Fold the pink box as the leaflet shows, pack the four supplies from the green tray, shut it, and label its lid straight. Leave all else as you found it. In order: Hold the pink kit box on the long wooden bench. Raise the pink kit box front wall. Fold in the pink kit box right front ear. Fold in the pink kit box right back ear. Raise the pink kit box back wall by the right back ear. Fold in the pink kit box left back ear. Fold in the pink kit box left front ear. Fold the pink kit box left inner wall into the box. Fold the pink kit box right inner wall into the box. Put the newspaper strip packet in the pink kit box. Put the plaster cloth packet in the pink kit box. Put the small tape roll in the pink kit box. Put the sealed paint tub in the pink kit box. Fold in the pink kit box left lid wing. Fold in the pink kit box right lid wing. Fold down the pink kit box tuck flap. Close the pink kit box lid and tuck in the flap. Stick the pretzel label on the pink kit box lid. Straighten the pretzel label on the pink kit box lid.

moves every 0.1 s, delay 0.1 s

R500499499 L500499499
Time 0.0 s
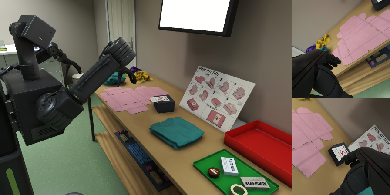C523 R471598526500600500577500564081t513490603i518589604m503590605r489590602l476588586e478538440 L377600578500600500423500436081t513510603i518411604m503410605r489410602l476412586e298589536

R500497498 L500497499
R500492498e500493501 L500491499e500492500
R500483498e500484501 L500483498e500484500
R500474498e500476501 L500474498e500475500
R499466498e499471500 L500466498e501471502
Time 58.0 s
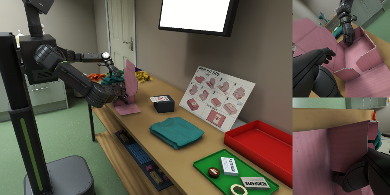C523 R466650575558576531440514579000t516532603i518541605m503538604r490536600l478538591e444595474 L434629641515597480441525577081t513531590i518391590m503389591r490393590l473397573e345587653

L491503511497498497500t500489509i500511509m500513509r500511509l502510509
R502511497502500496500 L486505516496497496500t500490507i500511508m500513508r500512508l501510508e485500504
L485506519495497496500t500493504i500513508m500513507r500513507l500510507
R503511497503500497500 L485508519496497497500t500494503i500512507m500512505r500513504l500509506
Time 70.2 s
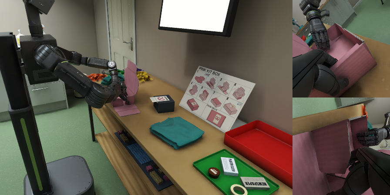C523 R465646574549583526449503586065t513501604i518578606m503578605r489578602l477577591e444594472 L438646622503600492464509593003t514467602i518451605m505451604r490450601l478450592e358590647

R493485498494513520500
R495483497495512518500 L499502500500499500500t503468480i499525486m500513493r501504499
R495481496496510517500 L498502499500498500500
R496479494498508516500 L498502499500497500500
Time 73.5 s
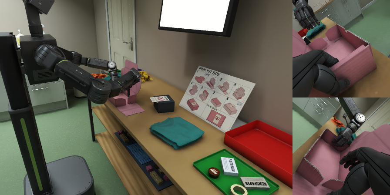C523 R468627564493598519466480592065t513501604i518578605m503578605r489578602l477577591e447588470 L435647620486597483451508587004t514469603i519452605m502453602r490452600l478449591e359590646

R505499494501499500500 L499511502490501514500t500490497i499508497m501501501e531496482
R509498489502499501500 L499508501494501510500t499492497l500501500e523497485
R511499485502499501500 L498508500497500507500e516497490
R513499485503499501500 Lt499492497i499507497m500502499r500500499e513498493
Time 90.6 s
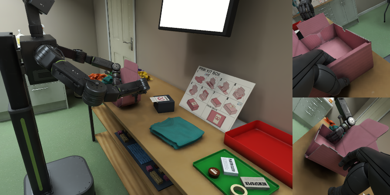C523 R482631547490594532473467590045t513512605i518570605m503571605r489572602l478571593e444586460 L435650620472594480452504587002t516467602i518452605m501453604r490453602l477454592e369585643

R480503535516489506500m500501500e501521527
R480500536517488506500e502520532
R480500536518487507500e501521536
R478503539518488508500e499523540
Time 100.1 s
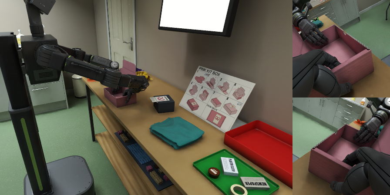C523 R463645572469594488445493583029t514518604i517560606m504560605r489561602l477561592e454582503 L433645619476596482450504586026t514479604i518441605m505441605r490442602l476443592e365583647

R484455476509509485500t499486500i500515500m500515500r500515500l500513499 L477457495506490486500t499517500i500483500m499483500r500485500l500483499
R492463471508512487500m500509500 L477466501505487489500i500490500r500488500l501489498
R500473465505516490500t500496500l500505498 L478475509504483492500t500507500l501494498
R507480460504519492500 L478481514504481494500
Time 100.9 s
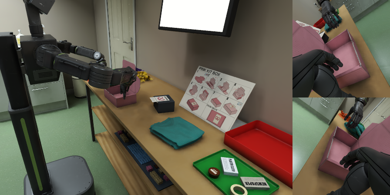C523 R463627552492600504472494596065t513500605i517578605m504578605r489578603l477578591e451568463 L421627624500600491425506566065t513500604i518422605m504422605r489422602l476421590e336569660

R513489454501522495500 L477490521504477497500
R512490456501521495500 L478490520504478497500
R509492468501515496500 L483492514503484497500
hold
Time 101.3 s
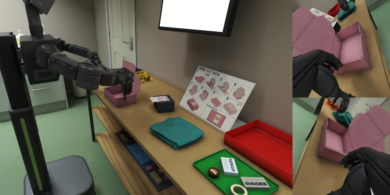C523 R468624538499600507494493600065t513500605i517578605m504578605r489578603l477578591e443563449 L414624630505600496412506546065t513500604i518422605m504422605r489422602l476421590e323565661

R502498492
R501500498500501500500
R500500499
hold
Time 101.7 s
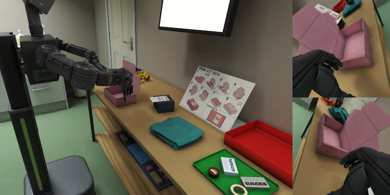C523 R469623535500600507499493600065t513500605i517578605m504578605r489578603l477578591e440562444 L413624632506600497409507542065t513500604i518422605m504422605r489422602l476421590e319564661

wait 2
L498499500
R499500499
L497499500
hold
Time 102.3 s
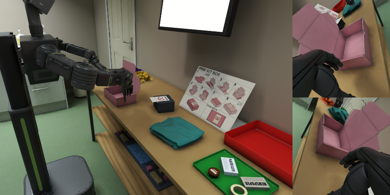C523 R469623535500600507499493600065t513500605i517578605m504578605r489578603l477578591e440562444 L412624632506600497409507542065t513500604i518422605m504422605r489422602l476421590e319564661

hold
hold
hold
B500499500
B500496500
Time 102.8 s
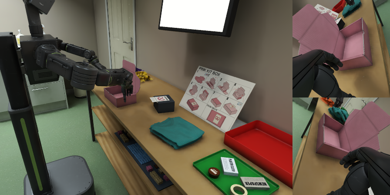C523 R469623535500600507499493600065t513500605i517578605m504578605r489578603l477578591e440562444 L412623632506600497409507542065t513500604i518422605m504422605r489422602l476421590e319564661

B501491500
B502484500
B502478500
B502473500
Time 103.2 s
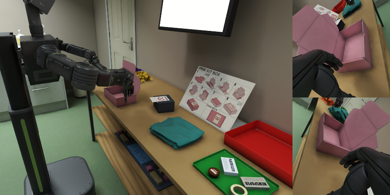C523 R471623531500600507499493600065t513500605i517578605m504578605r489578603l477578591e442562442 L414624628507600497409507542065t513500604i518422605m504422605r489422602l476421590e321564658

B503468500
B504462500
B504457500
B504452500
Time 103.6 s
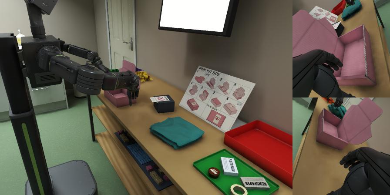C523 R480623520500600507499493600065t513500605i517578605m504578605r489578603l477578591e450562431 L423623617507600497409507542065t513500604i518422605m504422605r489422602l476421590e328564648

B505448500
B505444500
L500499499 B506440499
B506436499
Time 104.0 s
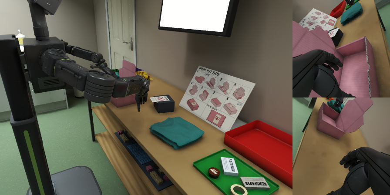C523 R493623502500600507499493600065t513500605i517578605m504578605r489578603l477578591e462562414 L436624599506600497409507542065t513500604i518422605m504422605r489422602l476421590e341564630

B506433500
B506430500
B507428500
B507426500
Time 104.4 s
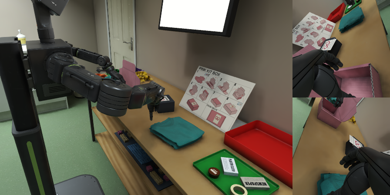C523 R510623478500600507499493600065t513500605i517578605m504578605r489578603l477578591e478562391 L453623576506600497409507542065t513500604i518422605m504422605r489422602l476421590e357564608

B507425500
B507424500
B507424500
B507424500
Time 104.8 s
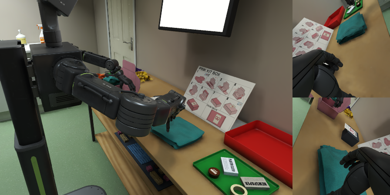C523 R528623453500600507499493600065t513500605i517578605m504578605r489578603l477578591e497562366 L471623550506600497409507542065t513500604i518422605m504422605r489422602l476421590e376564583

B507424499
B507425500
B507426500
B507428500
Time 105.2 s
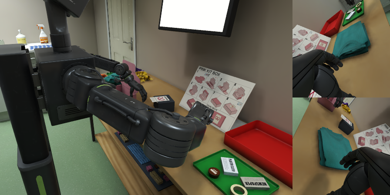C523 R547623427500600507499493600065t513500605i517578605m504578605r489578603l477578591e515562340 L490623524506600497409507542065t513500604i518422605m504422605r489422602l476421590e394564557

B507430499
R499499500 B506432500
B506435500
B505439500
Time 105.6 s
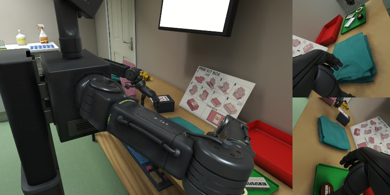C523 R564623403500600507499493600065t513500605i517578605m504578605r489578603l477578591e532562316 L507623501506600497409507542065t513500604i518422605m504422605r489422602l476421590e412564533

B505443500
B505447500
B505452500
B504457500
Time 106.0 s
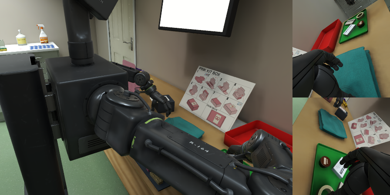C523 R578623384500600507499493600065t513500605i517578605m504578605r489578603l477578591e547562296 L521623481506600497409507542065t513500604i518422605m504422605r489422602l476421590e426564513

B504461500
B503466500
B503472500
B502478500
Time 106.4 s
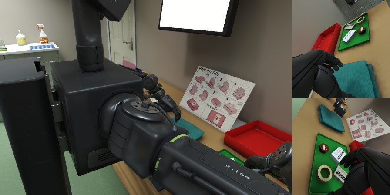C523 R587623371500600507499493600065t513500605i517578605m504578605r489578603l477578591e556562283 L530623469506600497409507542065t513500604i518422605m504422605r489422602l476421590e436564500

B502483500
B501489500
B500495500
hold
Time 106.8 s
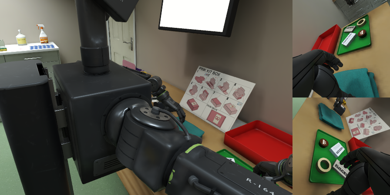C523 R591623366500600507499493600065t513500605i517578605m504578605r489578603l477578591e561562276 L534623464506600497409507542065t513500604i518422605m504422605r489422602l476421590e440564494

hold
hold
hold
hold
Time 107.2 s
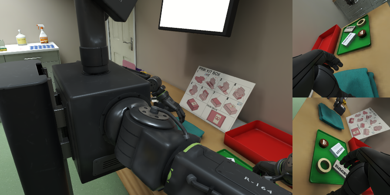C523 R590623367500600507499493600065t513500605i517578605m504578605r489578603l477578591e561562276 L533623464506600497409507542065t513500604i518422605m504422605r489422602l476421590e440564493

R506502514499501500500t500498500i500502500m500502500r500502500l500504499 L514500487500497501500t500504500i500496500m500496500r500495500l500496498
R513505530498501500500 L528501474501494501500t500505500i500495500m500495500
R519508543497501500500t500499500 L541502464501492502500
R523510549497501500500 L547502459501491502500
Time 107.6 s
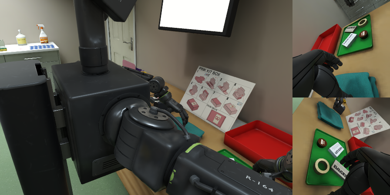C523 R592624371500600506500494600069t513498605i517579606m504580605r489580603l477581589e563563279 L538624460505600498408506539073t513504604i518418605m504418605r489418603l476418589e444565494

R523510550497502500500 L549501458501491502500
R522509550497502499500 L548501456501490502500r500499500
R520510549497502499500 L547501456501490501500
R519515545497502499500e518509552 L547501456501490501500e564512478
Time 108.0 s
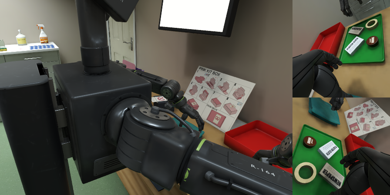C523 R600627386499600502501498600069t513499605i517580606m504580605r489580603l477581589e572567294 L553625447502600499405502530075t513505604i518417605m504417605r489417603l476417588e463570492

R514527534 L548501457501491502500
R509537522 L546501459501491502500
R504533511 L533500469
L518500481
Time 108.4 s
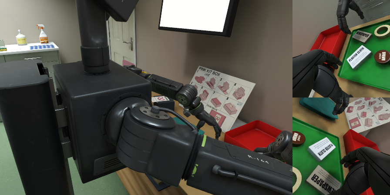C523 R604635397499600500502500600069t513499605i517580606m504580605r489580603l477581589e576571308 L568625435500600500402500520075t513505604i518417605m504417605r489416603l476417588e482574485

hold
R498502500
hold
hold
